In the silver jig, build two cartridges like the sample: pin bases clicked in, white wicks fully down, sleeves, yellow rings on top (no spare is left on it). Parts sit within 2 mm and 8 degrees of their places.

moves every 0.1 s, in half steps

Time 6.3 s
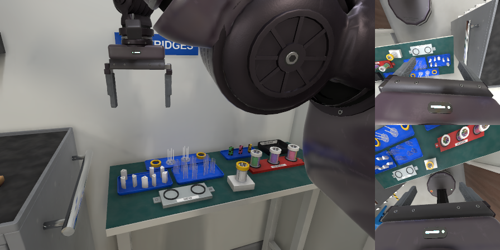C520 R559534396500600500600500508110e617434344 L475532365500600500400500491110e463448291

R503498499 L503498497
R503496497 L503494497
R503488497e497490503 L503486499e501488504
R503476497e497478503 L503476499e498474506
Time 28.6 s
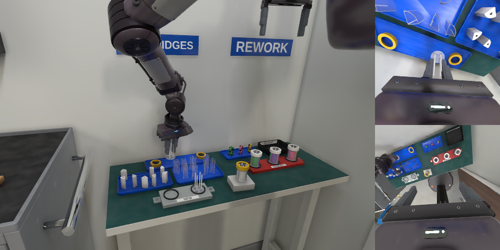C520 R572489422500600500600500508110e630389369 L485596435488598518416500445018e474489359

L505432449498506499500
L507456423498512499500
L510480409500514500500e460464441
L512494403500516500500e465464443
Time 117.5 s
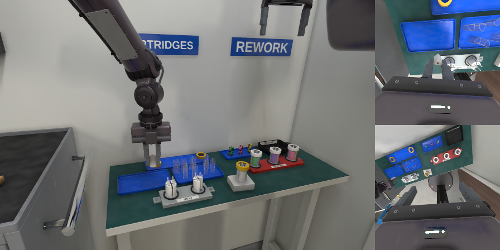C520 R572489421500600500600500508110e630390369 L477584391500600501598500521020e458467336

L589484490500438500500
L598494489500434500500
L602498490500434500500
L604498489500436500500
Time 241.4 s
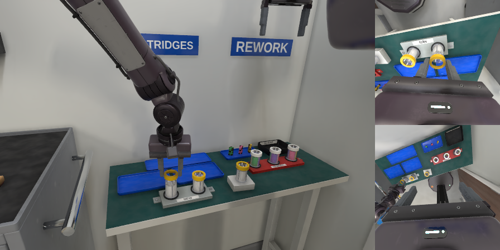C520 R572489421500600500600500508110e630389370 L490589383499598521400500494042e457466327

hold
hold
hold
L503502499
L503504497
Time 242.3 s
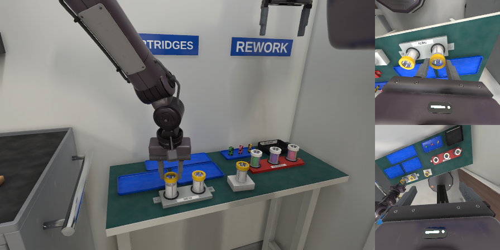C520 R572489421500600500600500508110e630389370 L490591383499598521400500494042e457467328

L503508499
L503508499
L501508498
L501506498
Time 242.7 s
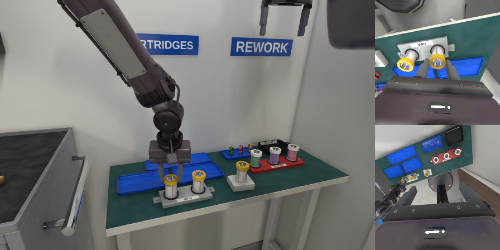C520 R572489422500600500600500508110e630389370 L490593383499598521400500494042e457468328

L503502499
hold
hold
L503500499500500500510
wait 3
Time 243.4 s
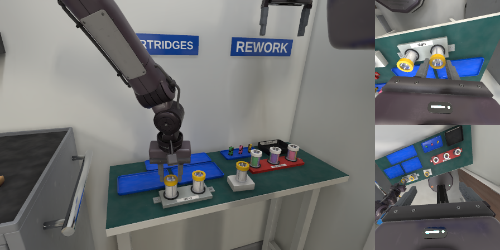C520 R572489421500600500600500508110e630389370 L490593383499598521400500494042e457469329

hold
hold
hold
hold
L501478496
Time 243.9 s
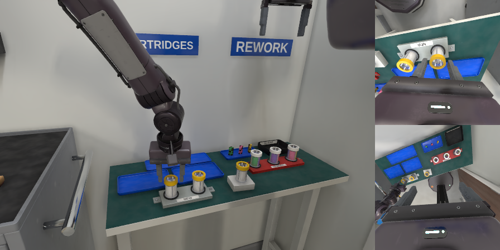C520 R572489422500600500600500508110e630389370 L490594383499598521400500494052e457469329

L502454494502500501538
L507432485
L511420472
L514422462
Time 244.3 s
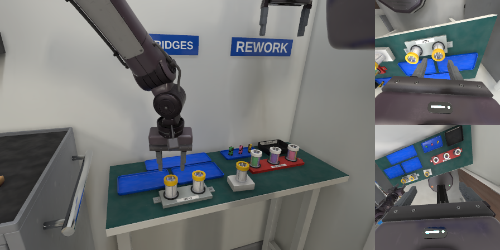C520 R572489422500600500600500508110e630389370 L491580380499598522400500494052e456459322

L515432459
L514446462
L511460470e503474470
L506476481
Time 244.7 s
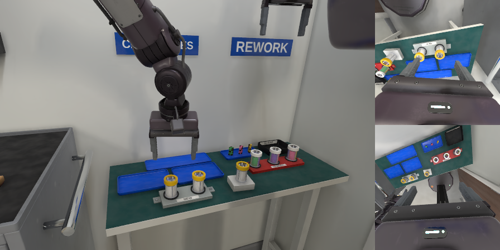C520 R572489421500600500600500508110e630389370 L493568372499598521400500494090e457449314

L505486491
L504494493
hold
hold
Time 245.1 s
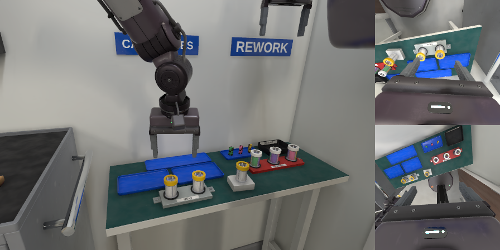C520 R572489422500600500600500508110e630389370 L494566371499598521400500494090e457448312

hold
hold
hold
hold
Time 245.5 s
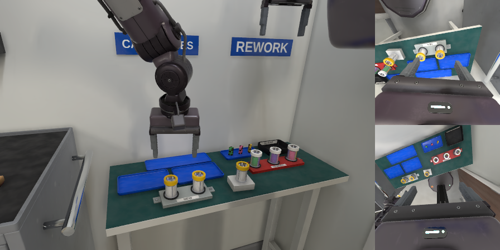C520 R572489421500600500600500508110e630389370 L494566371499598521400500494090e457448312

hold
hold
hold
hold
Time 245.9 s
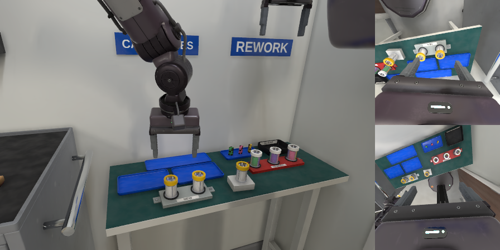C520 R572489421500600500600500508110e630389370 L494566371499598521400500494090e457448312

done
